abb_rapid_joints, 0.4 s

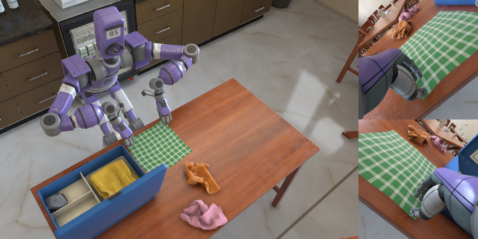R joints 113 57 -87 140 42 -80 77, 456 -123 28, 2 1 -100, 99 15 2, 25, tips 15 26 124, 21 67 125, 4 66 125, -13 67 122. L joints 130 54 -105 141 43 -75 86, 450 116 28, 2 0 -100, -99 16 -2, 26, tips 15 -26 124, 21 -67 125, 4 -67 125, -12 -68 122. Torso joints 260. Base. Camera 1441 -579 1486, -49 41 -77, 61 79 3
T_ROB_R: MoveAbsJ [113.0,56.6,-86.9,139.6,41.7,-80.3,77.1], vmax, fine, tool0;
T_ROB_R: g_MoveTo 25.3;
T_ROB_R: Set_thumb [15.4,26.5,124.4];
T_ROB_R: Set_index [21.0,67.2,125.4];
T_ROB_R: Set_middle [3.9,66.4,125.4];
T_ROB_R: Set_ring [-12.9,67.1,121.7];
T_ROB_L: MoveAbsJ [129.7,54.5,-105.1,140.6,42.8,-74.8,86.0], vmax, fine, tool0;
T_ROB_L: g_MoveTo 25.7;
T_ROB_L: Set_thumb [15.3,-26.5,124.3];
T_ROB_L: Set_index [21.2,-67.0,125.2];
T_ROB_L: Set_middle [3.9,-67.4,125.2];
T_ROB_L: Set_ring [-12.4,-67.5,121.6];
Set_torso [260.1];
Set_base [0.0,0.0,0.0];

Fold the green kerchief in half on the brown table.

T_ROB_R: MoveAbsJ [111.1,56.5,-87.8,139.0,39.1,-79.3,77.4], vmax, fine, tool0;
T_ROB_R: g_MoveTo 24.6;
T_ROB_R: Set_thumb [15.3,26.7,124.3];
T_ROB_R: Set_index [21.1,66.9,125.4];
T_ROB_R: Set_middle [3.9,66.3,125.5];
T_ROB_L: MoveAbsJ [127.4,54.3,-106.0,140.2,39.4,-74.5,86.9], vmax, fine, tool0;
T_ROB_L: g_MoveTo 25.9;
T_ROB_L: Set_thumb [15.4,-26.4,124.4];
T_ROB_L: Set_index [21.1,-67.1,124.9];
T_ROB_L: Set_middle [3.9,-66.7,125.3];
T_ROB_L: Set_ring [-12.4,-68.3,121.7];
Set_base [0.1,-0.2,0.0];
